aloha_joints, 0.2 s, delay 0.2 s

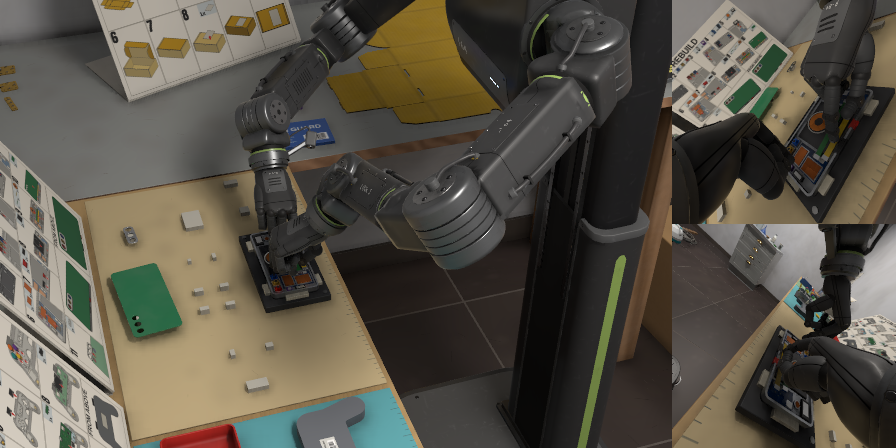R joints 29 37 -55 101 75 -54 -46, 419 -49 20, 1 14 -99, 9 99 14, 0, tips 28 66 80, 24 93 102, 5 34 54, -8 32 50, -18 32 46. L joints 76 36 -115 118 22 -60 88, 438 61 47, 0 0 -100, -94 35 0, 0, tips 18 -37 67, 15 -39 104, 5 -37 63, -9 -33 56, -19 -32 50. Torso joints 816. Base. Camera 749 1248 1084, -24 -75 -61, -95 31 0
[1.329, 0.632, -2.008, 2.058, 0.381, -1.043, 1.537, 0.00, 0.018, -0.037, 0.067, 0.015, -0.039, 0.104, 0.005, -0.037, 0.063, -0.009, -0.033, 0.056, -0.019, -0.032, 0.050, 0.514, 0.651, -0.962, 1.766, 1.314, -0.940, -0.797, 0.00, 0.028, 0.066, 0.080, 0.024, 0.093, 0.102, 0.005, 0.034, 0.054, -0.008, 0.032, 0.050, -0.018, 0.032, 0.046, 0.816, 0.000, 0.000, 0.000]

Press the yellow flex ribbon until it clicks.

[1.296, 0.594, -2.000, 2.084, 0.350, -1.107, 1.572, 0.00, 0.018, -0.037, 0.067, 0.015, -0.040, 0.104, 0.005, -0.036, 0.063, -0.009, -0.033, 0.056, -0.019, -0.032, 0.050, 0.523, 0.710, -0.923, 1.753, 1.403, -0.964, -0.873, 0.00, 0.028, 0.066, 0.079, 0.024, 0.091, 0.102, 0.004, 0.034, 0.054, -0.008, 0.032, 0.049, -0.019, 0.031, 0.047, 0.816, 0.000, 0.000, 0.000]
